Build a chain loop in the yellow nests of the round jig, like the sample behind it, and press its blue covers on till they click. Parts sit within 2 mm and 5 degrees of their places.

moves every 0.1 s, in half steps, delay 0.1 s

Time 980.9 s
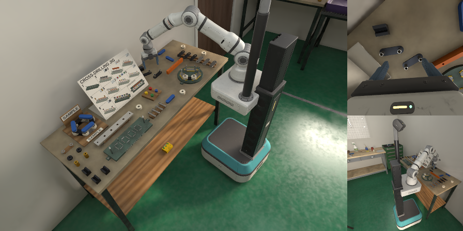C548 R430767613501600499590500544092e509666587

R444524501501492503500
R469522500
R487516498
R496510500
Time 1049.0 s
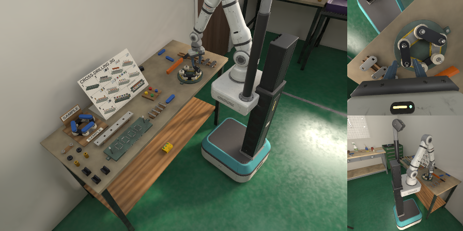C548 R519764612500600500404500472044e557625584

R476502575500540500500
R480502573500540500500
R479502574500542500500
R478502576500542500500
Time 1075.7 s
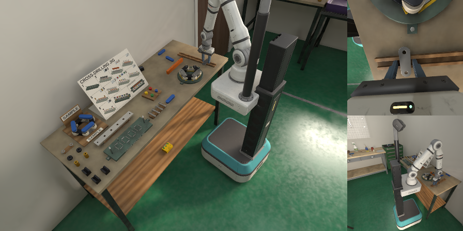C548 R541781636500600500418500558031e559635608

hold
hold
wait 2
R500468500
R498434499500502500500
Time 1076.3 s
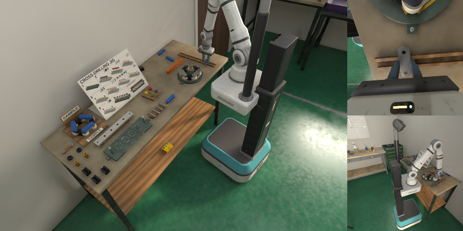C548 R541778636500600500418500558029e560633606

R493414492500510500500
R482412487500518500500
R471440481500528500500
R465476476500536500500
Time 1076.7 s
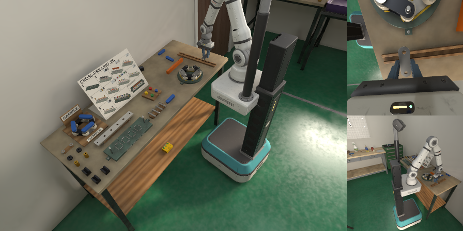C548 R538762633500600500426500567029e567625593

R461498474499540502500
R460502473499538502500
R460502472499538502500
R460502472500540500500
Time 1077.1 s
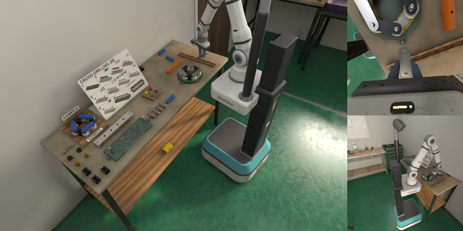C548 R531762628499600500444499583029e563625591

R460504473498540499500
R460504472498540499500
R462502473499540502500
R462502473499538502500
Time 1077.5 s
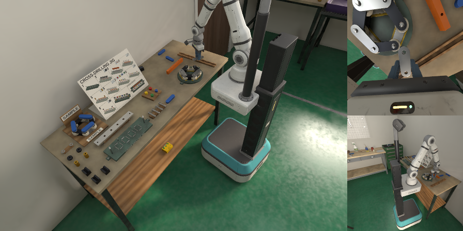C548 R522763623500600500470500595029e559626589

R461502474500538500500
R461504474500538500500
R463502475500536500500
R469500478499532502500
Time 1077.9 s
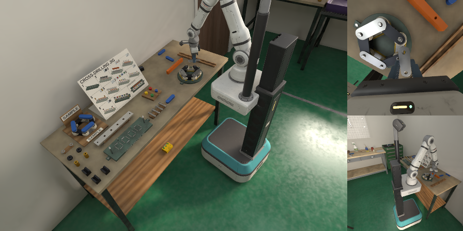C548 R514764617500600500497500600029e554627587

R477500484499524502500
R486502488500516500500
R494504495
R498508499
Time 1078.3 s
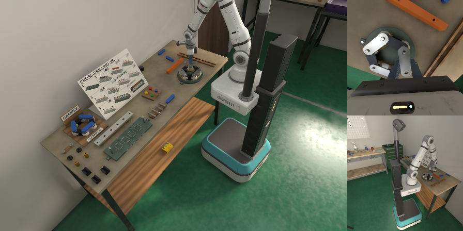C548 R510764614500600500513500599029e552628586

R500506500
hold
hold
hold
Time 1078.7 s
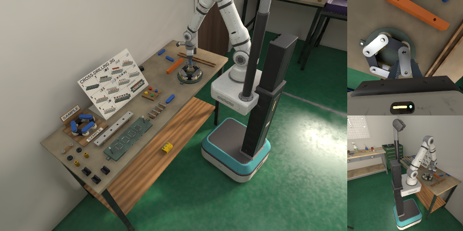C548 R510765614500600500513500599029e551628586

hold
R498508499
R499516497499502502500
R499520497
R501516498
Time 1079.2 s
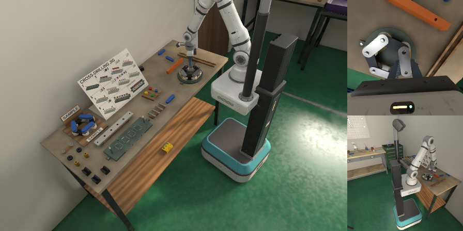C548 R510768614499600500513500599029e550629587

R500514500
R500512500
R500516500
R501516498
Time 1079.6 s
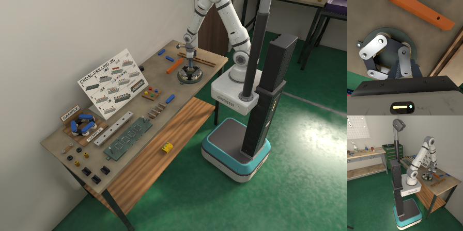C548 R510771614499600500513500599029e548631589

R501512498
hold
hold
R501502498500500500510
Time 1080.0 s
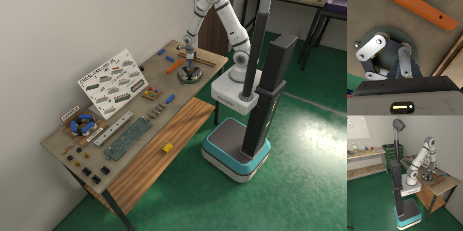C548 R510772614499600500513500599029e546632589

hold
hold
hold
R500498500
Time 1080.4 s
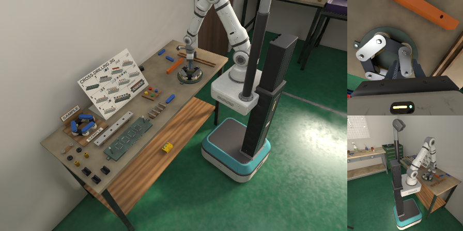C548 R510773614499600500513500599039e546632589

hold
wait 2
R497470505500498500500
R489444513500494500500
R468450538500482500500
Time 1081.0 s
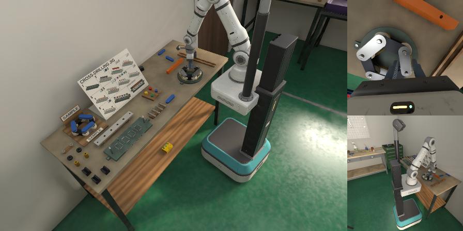C548 R509767615499600500511500599039e550629587

R446476565500470500500
R430498584500464500500
R429502585500462500500
R431502582500462500500
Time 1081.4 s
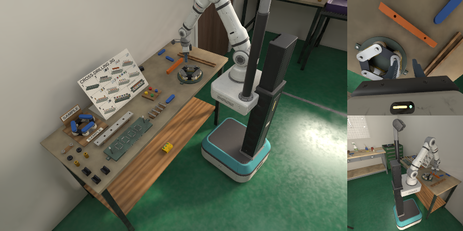C548 R498764628499600499491501600039e545634594

R428502583502462501500
R427502585502462501500
R430502584502462501500
R430502584502462501500
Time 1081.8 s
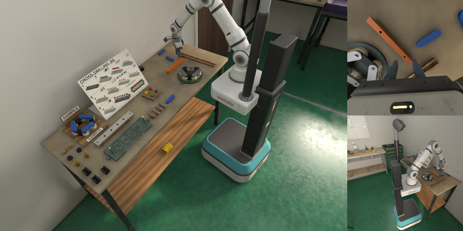C548 R481765647499600499461500592039e536645603

R430502584502462501500
R428502583502462501500
R428502583502462501500
R430502584500462500500
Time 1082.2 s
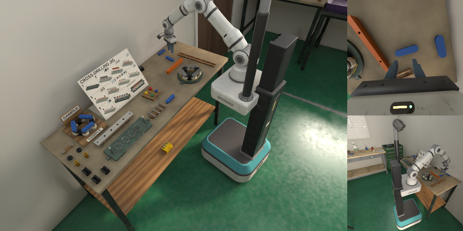C548 R468765662499600500440500580039e528660613

R430504584500462500500
R435512577502468501500
R444520564502476501500
R461522543502488501500
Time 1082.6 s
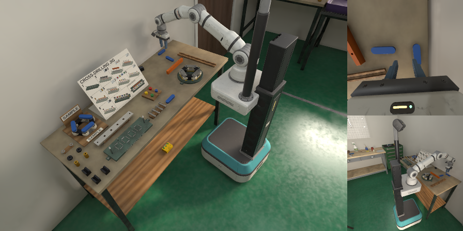C548 R455767678500600499422501563039e521682621

R477522524
R491514509
R498510504
R499504502
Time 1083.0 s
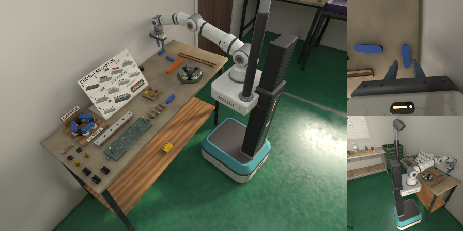C548 R451771683500600499420500560039e519691623

R500502500
hold
hold
hold
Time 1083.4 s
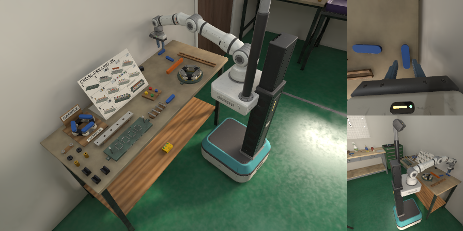C548 R451772683500600500420500560039e519691623

R500500500500498500500
hold
hold
R499516502
R498534504
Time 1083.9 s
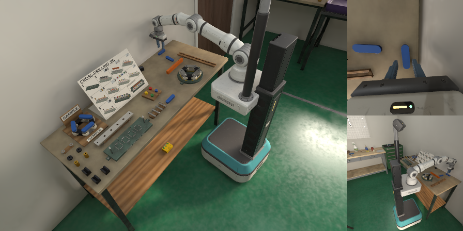C548 R450773683500600500420500559039e519692623

R498546504
R499542502
R500532500
R500522500
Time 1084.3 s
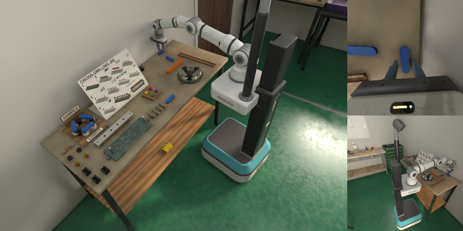C548 R450781683500600500420500559039e518698624

hold
hold
hold
R501500498500500500477
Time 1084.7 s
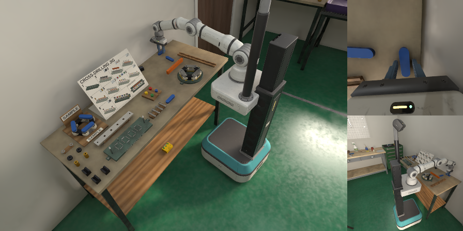C548 R450783683500600500420500559039e518699624

hold
hold
hold
hold
hold
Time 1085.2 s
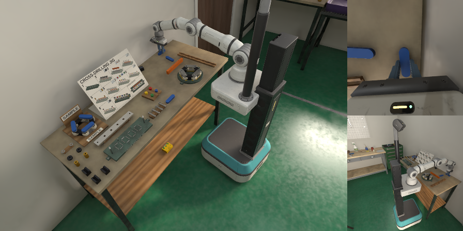C548 R450783683500600500420500559025e518698624

hold
hold
R500470500
R503438499
R507410495502504501500
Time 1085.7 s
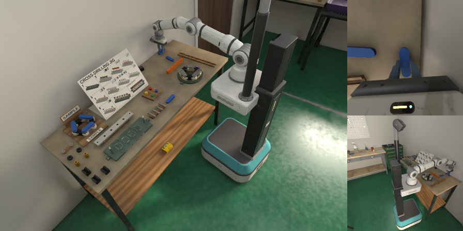C548 R450775683499600500420500560025e518695624

R516406481500508500500
R534422459500518500500
R554450435498526499500
R567478422498534499500
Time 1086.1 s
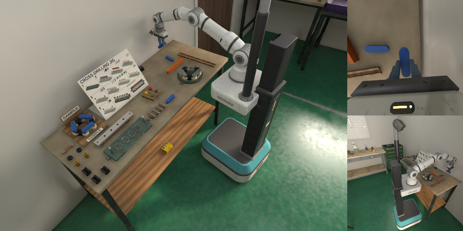C548 R458761674499600500429499571025e524672618

R569494418498536499500
R570504416500536500500
R571504415500536500500
R573502415498536499500
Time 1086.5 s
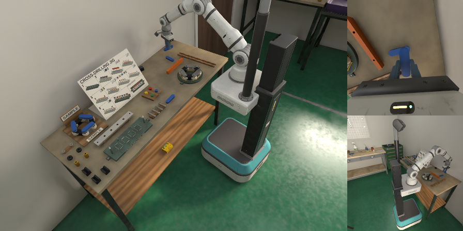C548 R473762657499600501450499587025e532652609

R572502417498536499500
R570504416498536499500
R570504416498536499500
R570502416498536499500
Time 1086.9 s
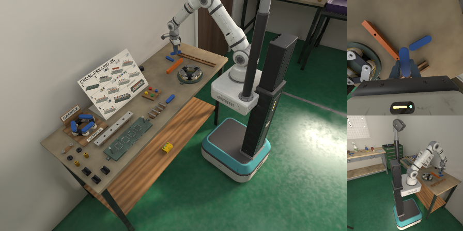C548 R487762640499600500474499597025e540640599

R572502417498536499500
R570502416498536499500
R569502418498536499500
R563502426498532499500
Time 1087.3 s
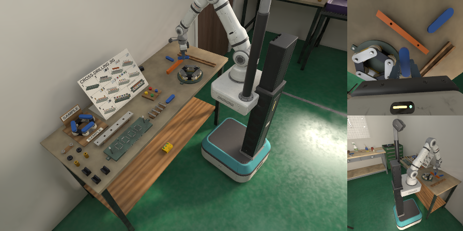C548 R500763625499600500497500600025e548631591

R556502436498528499500
R539502452500520500500
R526502470500512500500
R512504486500506500500
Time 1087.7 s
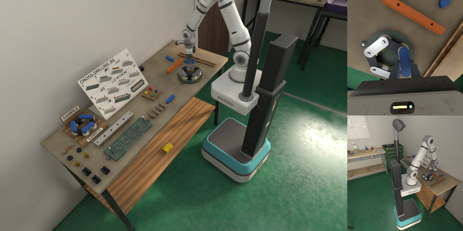C548 R509763614499600500512500599025e553627585

R503508495
hold
R500502500
hold
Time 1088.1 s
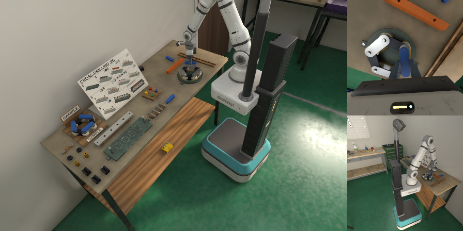C548 R510764614499600500513500599025e552628585

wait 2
R499510502
R501522503
R501524503
R500518500
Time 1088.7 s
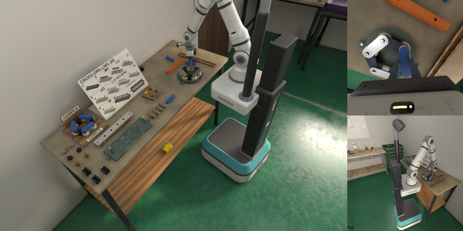C548 R509768614499600500513500599025e550629587

R501512498
R500510500
R500508500
hold
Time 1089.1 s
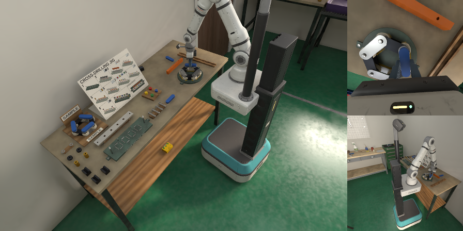C548 R510770614499600500513500599025e548630588

hold
R500510500
R500518500
R500522500
R500526500
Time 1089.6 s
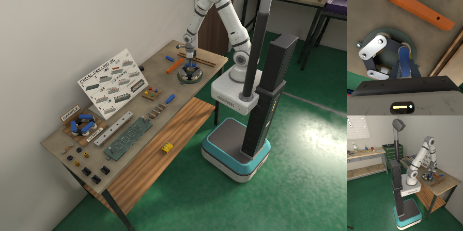C548 R509770614499600500513500599025e548631589

R500526500
R500528500
hold
hold
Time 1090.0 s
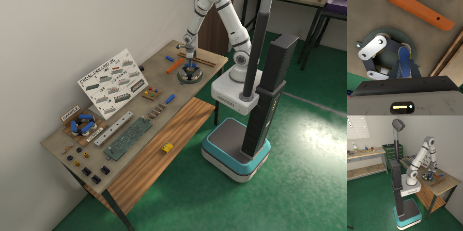C548 R509771614499600500513500599025e547631589

hold
R501516498
R501506498
R503500499
R503494499
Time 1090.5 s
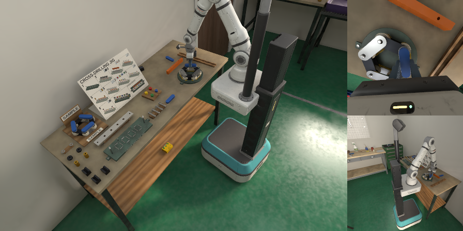C548 R509771614499600501513500599025e548631588

R502492501
R500492500
hold
hold
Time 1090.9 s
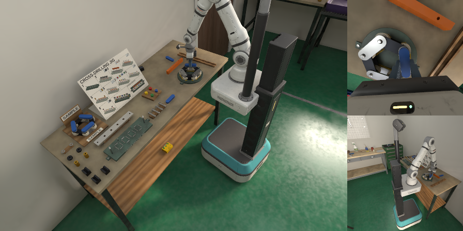C548 R509770614499600500513500599025e548630588

R501498498500500500510
R501500498
hold
hold
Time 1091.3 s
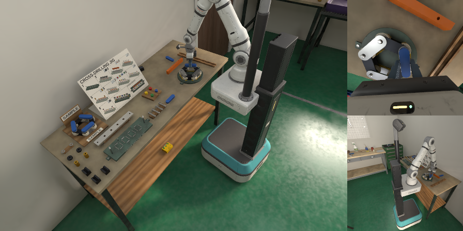C548 R510770614499600501513499599035e548630588

hold
hold
hold
R494476508498504499505
R481454520498508499500
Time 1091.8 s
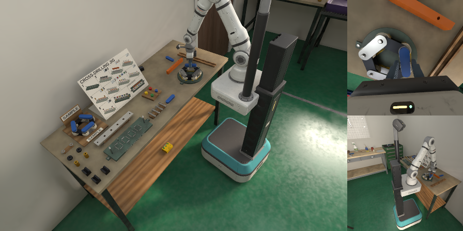C548 R509767615500600500515500599039e549630588

R457462546500520500500
R436486567500532500500
R425504581500538500500
R422506582500538500500
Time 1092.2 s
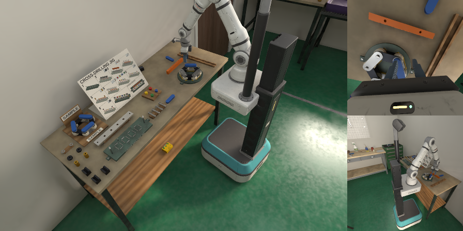C548 R497764627500600500533500594040e546633592

R425504581500536500500
R422504582502536501500
R422504582502538501500
R425504579501536503500
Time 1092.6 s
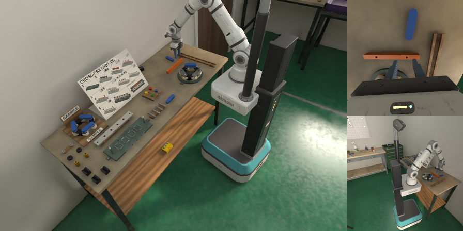C548 R479765645500600500560500580040e536644601

R432512571499530502500
R442522563500524500500
R459526542502514501500
R478522523
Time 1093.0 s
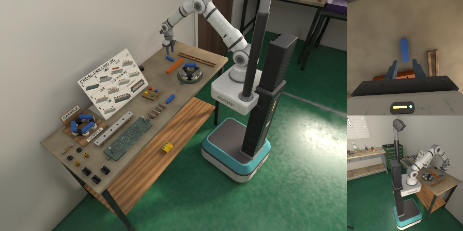C548 R469769656500600500570500571040e529656609

R492516507
R498510504500500500500
R500506500
hold
